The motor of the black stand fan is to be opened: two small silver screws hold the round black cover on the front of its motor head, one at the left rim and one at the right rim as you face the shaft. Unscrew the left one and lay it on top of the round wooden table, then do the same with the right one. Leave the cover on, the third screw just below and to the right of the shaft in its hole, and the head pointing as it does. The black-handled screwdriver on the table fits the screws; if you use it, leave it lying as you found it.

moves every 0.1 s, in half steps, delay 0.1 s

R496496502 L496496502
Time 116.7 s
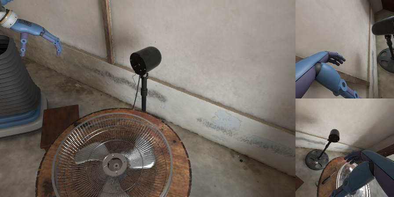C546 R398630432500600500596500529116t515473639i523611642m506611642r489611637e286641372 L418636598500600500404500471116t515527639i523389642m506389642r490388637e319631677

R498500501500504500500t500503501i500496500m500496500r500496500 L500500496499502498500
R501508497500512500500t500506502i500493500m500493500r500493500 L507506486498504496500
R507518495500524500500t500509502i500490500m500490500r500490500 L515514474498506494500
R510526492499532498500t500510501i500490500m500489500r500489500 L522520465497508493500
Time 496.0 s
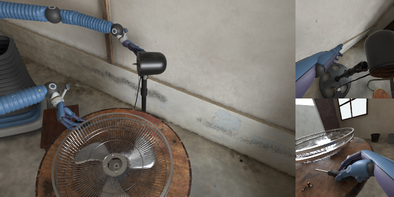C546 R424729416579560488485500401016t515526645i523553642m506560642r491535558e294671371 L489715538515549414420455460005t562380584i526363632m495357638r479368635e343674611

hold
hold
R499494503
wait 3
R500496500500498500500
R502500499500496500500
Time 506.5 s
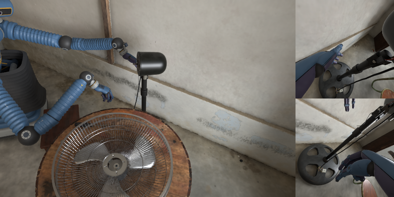C546 R440783507505600492600495494015t515527645i524557642m506557642r491531570e342763416 L489741538515549414420455460005t562380584i526363632m495357638r479368635e349734617

R500502500 L499504503500500500500
Re503490497
Re509466485
Re512450478
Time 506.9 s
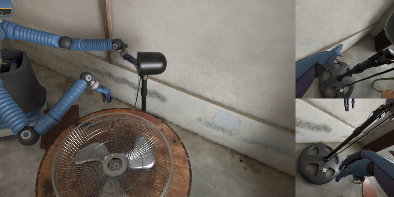C546 R440784506504600492600495494015t515527645i524557642m506557642r491531570e342762416 L489742538515549414420455460005t562380584i526363632m495357638r479368635e348735617

R498500501e513448479 L498500501
Re512448482
Re511448485
Re510450487
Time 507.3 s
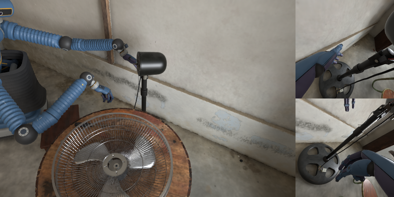C546 R440784507504600492600495494015t515527645i524557642m506557642r491531570e345750411 L489743538515549414420455460005t562380584i526363632m495357638r479368635e348735617

Re511452489
Re510454492
Re510458494
Re511458495
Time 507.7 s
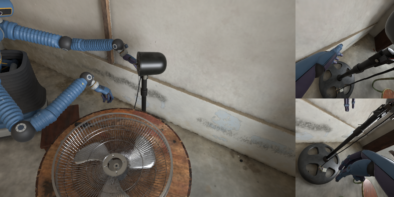C546 R440784506504600492600495494015t515527645i524557642m506557642r491531570e347739408 L489743538515549414420455460005t562380584i526363632m495357638r479368635e348735617

Re509462496
Re510458498
Re511458500
Re512458502
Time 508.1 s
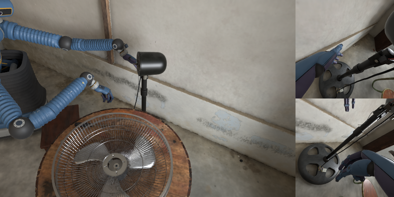C546 R440784507505600492600495494015t515527645i524557642m506557642r491531570e348729406 L489743538515549414420455460005t562380584i526363632m495357638r479368635e348735617

Re510462502
Re510462502
Re510462504
Re511464506
